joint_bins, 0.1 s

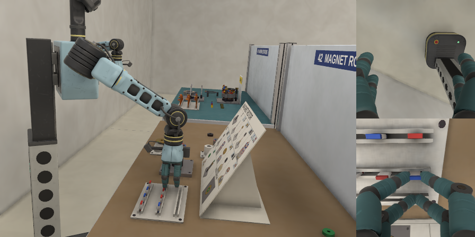R joints 65 113 -98 103 93 -58 -71, 243 -579 882, 0 0 -100, 52 86 0, 10, tips 19 -14 130, 19 13 131, -19 5 128, -19 -6 128. L joints 93 99 -79 136 -80 100 -52, 309 350 1076, 0 0 -100, 0 -100 0, 112, tips 19 66 131, 19 -66 131, -19 -66 131, -19 66 131. Torso joints 744. Base. Camera -156 -1408 1314, 43 87 -23, 90 -43 5

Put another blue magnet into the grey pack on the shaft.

130 132 136 133 129 119 129 0 128 129 128 128 128 128 128 128 128 128 128 128 128 128 128 128 128 128 128 255 128 128 128 128 128 128 128 128 128 128 128 128 128 128 128 128
